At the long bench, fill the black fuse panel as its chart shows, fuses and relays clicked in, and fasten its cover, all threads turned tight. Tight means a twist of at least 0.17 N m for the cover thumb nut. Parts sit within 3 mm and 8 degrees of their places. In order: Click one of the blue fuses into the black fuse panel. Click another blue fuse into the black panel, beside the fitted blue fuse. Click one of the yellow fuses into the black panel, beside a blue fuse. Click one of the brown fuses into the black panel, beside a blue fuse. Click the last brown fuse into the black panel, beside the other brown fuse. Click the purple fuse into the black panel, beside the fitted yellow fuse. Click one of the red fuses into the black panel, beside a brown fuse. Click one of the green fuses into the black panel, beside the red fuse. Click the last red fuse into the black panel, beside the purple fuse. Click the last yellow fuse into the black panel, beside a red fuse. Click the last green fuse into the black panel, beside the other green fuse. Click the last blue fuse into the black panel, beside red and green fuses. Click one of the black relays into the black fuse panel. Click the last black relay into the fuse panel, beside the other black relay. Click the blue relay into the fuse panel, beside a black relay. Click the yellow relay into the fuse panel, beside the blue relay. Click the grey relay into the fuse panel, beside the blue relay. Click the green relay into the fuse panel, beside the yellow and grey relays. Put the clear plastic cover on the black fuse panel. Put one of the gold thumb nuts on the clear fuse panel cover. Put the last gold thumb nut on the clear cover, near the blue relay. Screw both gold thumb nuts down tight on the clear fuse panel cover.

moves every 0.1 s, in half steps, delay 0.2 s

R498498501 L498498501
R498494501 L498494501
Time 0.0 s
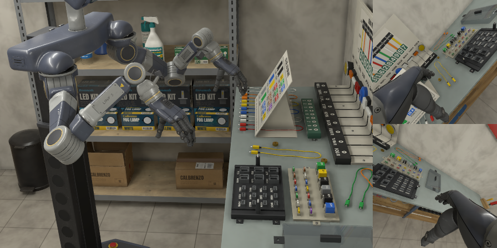C525 R483684610500600500592500460096t515488623i521606624m504606625r487607622l472604602e400676590 L535697735500600500408500540096t515512623i521394624m504394625r487393622l472396602e477697794

R498480501e502482499 L498480501e502482499
R496464501e500466500 L498464501e502466499
R496452501e502456499 L496452501e504454499
R496452501e504456501 L496450501e504454499
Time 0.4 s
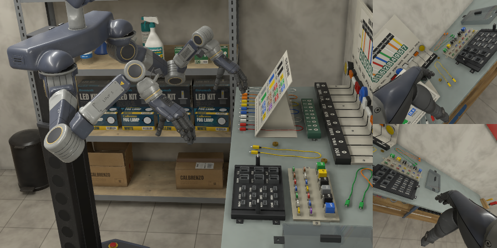C525 R483681610500600500592500460096t515488623i521606624m504606625r487607622l472604602e400674590 L535694735499600500408500540096t515512623i521394624m504394625r487393622l472396602e478696794

R498454501e504456501 L498452501e504456499
R498458501e503458501 L498458501e501460497
R499460503e503460501 L498462501e499460498
R499468503e499464503 L498468501e494464500
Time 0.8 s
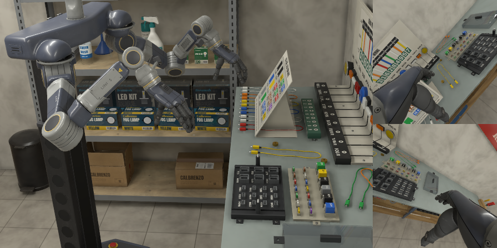C525 R483670610500600500592500460096t515488623i521606624m504606625r487607622l472604602e400664590 L535684735500600500408500540096t515512623i521394624m504394625r487393622l472396602e478686794

R498482501e496480501 L496482501e494478500
hold
L498500501
R498498501
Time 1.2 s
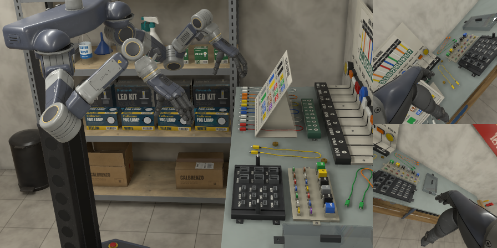C525 R483665610500600500592500460096t515488623i521606624m504606625r487607622l472604602e400657590 L535679735499600500408500540096t515512623i521394624m504394625r487393622l472396602e477679794

hold
hold
B503500502
B510500505
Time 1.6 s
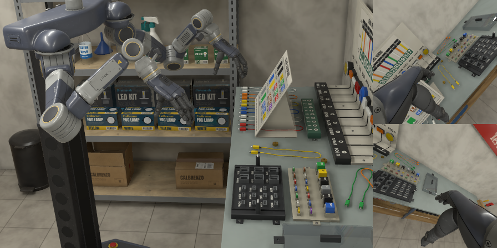C525 R483665610500600500592500460096t515488623i521606624m504606625r487607622l472604602e400657590 L535679735499600500408499540096t515512623i521394624m504394625r487393622l472396602e477679794

B519501510
B527501515
B535501519
B541502522
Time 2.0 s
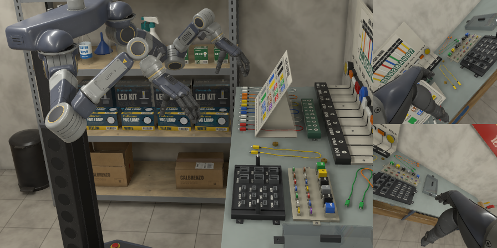C525 R489665610500600500593500462096t515488623i521606624m504606625r487607622l472604602e406657589 L538678736500600500408500538096t515512623i521394624m504394625r487393622l472396602e480679794

B546502524
B550502527
B553502529
B554503529
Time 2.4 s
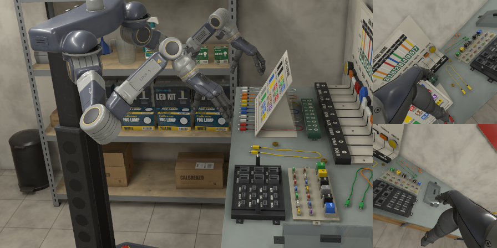C525 R511665610500600500595500468096t515488623i521606624m504606625r487607622l472604602e430657584 L553679739499600500405499533096t515512623i521394624m504394625r487393622l472396602e491679793

B553503529
B552503528
B550502527
B546502524
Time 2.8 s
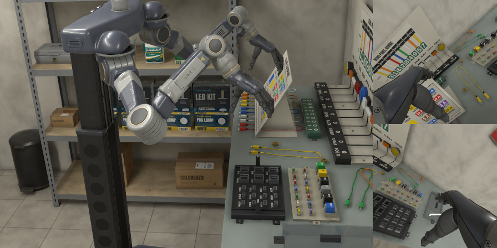C525 R542665613500600500597500476096t515488623i521606624m504606625r487607622l472604602e464657581 L572679746499600500403499524096t515512623i521394624m504394625r487393622l472396602e506679794

B540502521
B533501518
B526501515
B518501510
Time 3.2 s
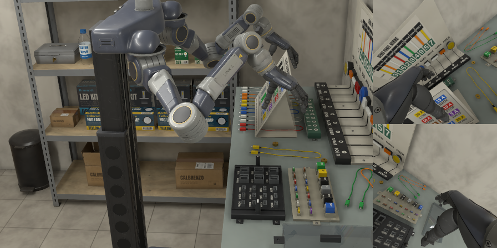C525 R571665619500600500599500484096t515488623i521606624m504606625r487607622l472604602e492657580 L590679753499600500401499516096t515512623i521394624m504394625r487393622l472396602e518679796

B509500505
hold
hold
hold
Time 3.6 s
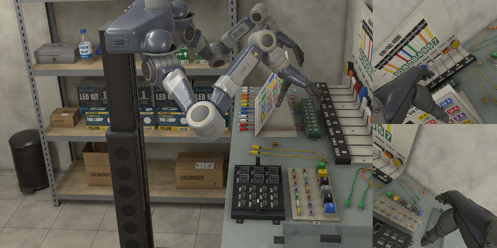C525 R580665622500600500599500487096t515488623i521606624m504606625r487607622l472604602e504657580 L595679757499600500401499514096t515512623i521394624m504394625r487393622l472396602e523679797

hold
hold
hold
L498498500
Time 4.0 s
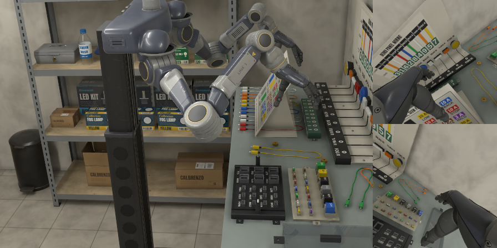C525 R578665621500600500599500487096t515488623i521606624m504606625r487607622l472604602e504657580 L594679756500600500401500514096t515512623i521394624m504394625r487393622l472396602e523679797

hold
hold
hold
Rm500499500
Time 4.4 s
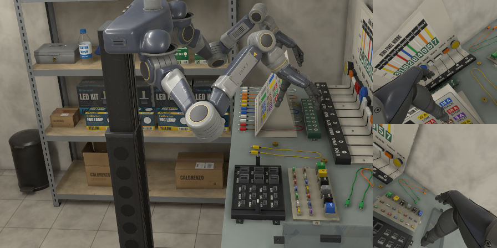C525 R579665621500600500599500487096t515488623i521606624m504606625r487607622l472604602e505657580 L595679756500600500401500514096t515512623i521394624m504394625r487393622l472396602e524679797

Ri498500500m500485500r500492501l500499501
Ri496500500m500453485r500462496l502480507
Ri495500500m501444465r502437471l505448499
Ri496500500m502456453r502445450l507437472
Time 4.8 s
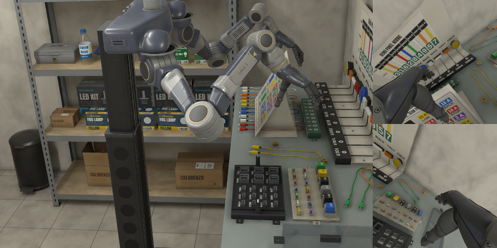C525 R579665621500600500599500487096t515488623i520606624m504598625r487602622l472603603e505657580 L595679756499600500401500514096t515512623i521394624m504394625r487393622l472396602e524679797

Rm502481463r502471450l505456452
Rr501494474l502485459
Rl500500480
Rr501500498
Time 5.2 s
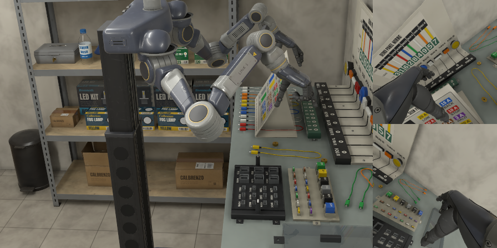C525 R579665621500600500599500487072t515488623i516605624m506544578r489540572l479537571e505657580 L595679756500600500401500514096t515512623i521394624m504394625r487393622l472396602e524679797

R500498502m500500499l501500498
R504496508502498496500r500500498
R513490518504496492500r500500498e517518515
R525484529506494486500e529534529
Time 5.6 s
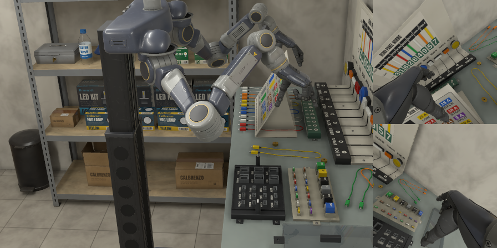C525 R579665622500600500599500487072t515488623i515605624m506544575r490540568l479539560e505657580 L595679756500600500401500514096t515512623i521394624m504394625r487393622l472396602e524679797

R535480539509492482500e535544539
R542478545513490480500e538554551
R544478549515492477500e540562565
R544486549515494477500e539568579
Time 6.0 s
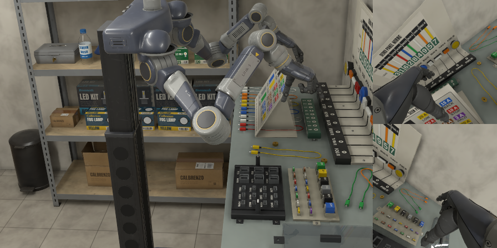C525 R585662627509599505599491491072t515488623i515605624m506544574r490540567l479539560e510663585 L595679756500600500401500514096t515512623i521394624m504394625r487393622l472396602e524679797

R544498545515498479500e531574591
R539516539515502483500e519576599
R535538533514504490500e508576606
R527562525512506496500e492574608
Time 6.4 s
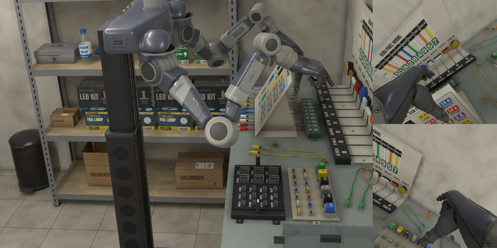C525 R597659639526595519597475493072t515488623i515605624m506544574r490540567l479539560e518677602 L595679756500600500401500514096t515512623i521394624m504394625r487393622l472396602e524679797

R517586519506510502500e476570605
R504606514500512510500e463562599
R490622508495510516500e453554590
R476630501491508518500e443548576
